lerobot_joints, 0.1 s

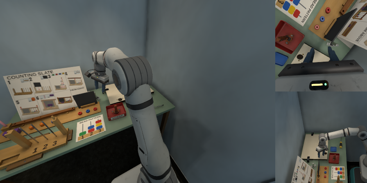R joints -9 20 81 11 72 54, 618 126 147, 10 20 -98, 73 65 20, 47. Torso joints 227. Base. Camera 4 113 515, 74 -34 -58, -42 -91 0
{"j1.pos": -8.7, "j2.pos": 19.9, "j3.pos": 81.4, "j4.pos": 10.9, "j5.pos": 71.6, "j6.pos": 53.9, "grip.pos": 42, "t1.pos": 226.9, "forward.pos": 0.0, "left.pos": 0.0, "turn_left.pos": 0.0}

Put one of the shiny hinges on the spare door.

{"j1.pos": -8.5, "j2.pos": 32.3, "j3.pos": 62.7, "j4.pos": 14.0, "j5.pos": 83.3, "j6.pos": 64.5, "grip.pos": 42, "t1.pos": 226.8, "forward.pos": 0.1, "left.pos": 0.0, "turn_left.pos": 0.0}
